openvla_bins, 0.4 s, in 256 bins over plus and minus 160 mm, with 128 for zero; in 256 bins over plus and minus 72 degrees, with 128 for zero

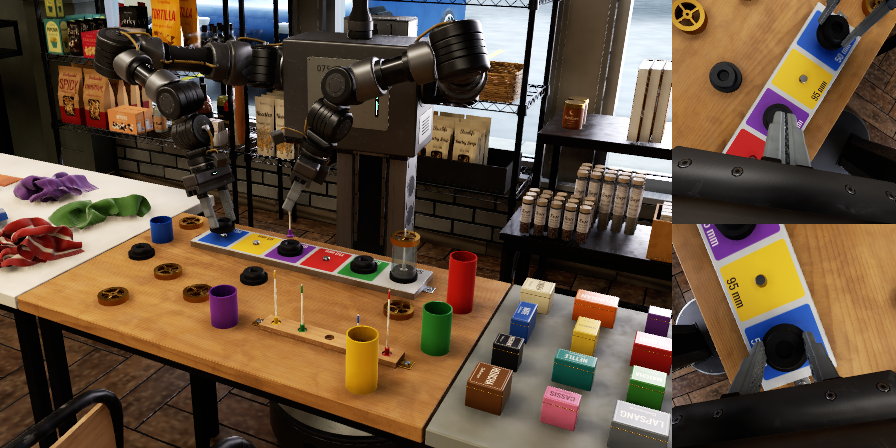R -263 -10 1613, 29 94 16, -59 31 -74, 44. L -101 -43 1511, -43 81 40, 12 -38 92, 1. Base. Camera 669, 1 -92 -38

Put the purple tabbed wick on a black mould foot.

130 137 131 128 128 128 80 128 137 132 128 128 128 0 128 128 128
